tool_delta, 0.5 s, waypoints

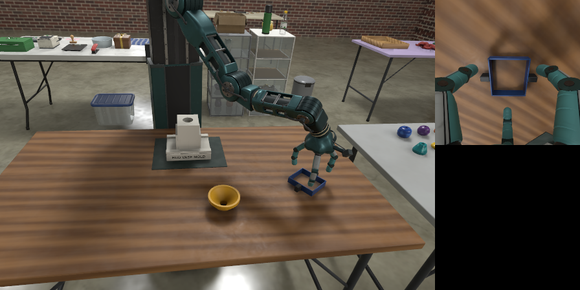R 349 562 743, 0 100 0, -98 0 -22, 115, tips 0 -67 153, 57 33 153, -57 33 153. Base. Camera 623, 2 54 84, 100 -5 0

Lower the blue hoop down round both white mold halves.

R501504540500500501502t500500499i502501500m499501500 B500500500
